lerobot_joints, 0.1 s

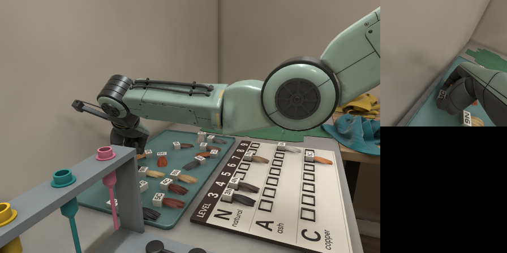R joints -45 46 47 -35 -72 90, 695 470 827, 17 25 -96, 83 -56 0, 10, tips 19 36 148, 21 77 149, 8 53 82, -14 48 73. Torso joints 608. Base. Camera -6 514 1149, 89 -32 -32, -35 -94 -3
{"j1.pos": -45.1, "j2.pos": 45.5, "j3.pos": 46.6, "j4.pos": -35.2, "j5.pos": -71.5, "j6.pos": 90.2, "grip.pos": 9, "thumb_x.pos": 19.1, "thumb_y.pos": 35.7, "thumb_z.pos": 147.8, "index_x.pos": 20.6, "index_y.pos": 77.3, "index_z.pos": 149.4, "middle_x.pos": 7.7, "middle_y.pos": 52.6, "middle_z.pos": 81.8, "ring_x.pos": -13.6, "ring_y.pos": 48.4, "ring_z.pos": 72.7, "t1.pos": 607.8, "forward.pos": 0.0, "left.pos": 0.0, "turn_left.pos": 0.0}

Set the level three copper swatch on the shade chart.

{"j1.pos": -45.1, "j2.pos": 45.6, "j3.pos": 46.6, "j4.pos": -35.2, "j5.pos": -71.5, "j6.pos": 90.2, "grip.pos": 0, "thumb_x.pos": 21.1, "thumb_y.pos": 48.9, "thumb_z.pos": 144.6, "index_x.pos": 22.6, "index_y.pos": 63.3, "index_z.pos": 145.3, "middle_x.pos": 7.7, "middle_y.pos": 52.6, "middle_z.pos": 78.2, "ring_x.pos": -13.6, "ring_y.pos": 49.5, "ring_z.pos": 69.7, "t1.pos": 607.8, "forward.pos": -0.1, "left.pos": 0.0, "turn_left.pos": 0.0}
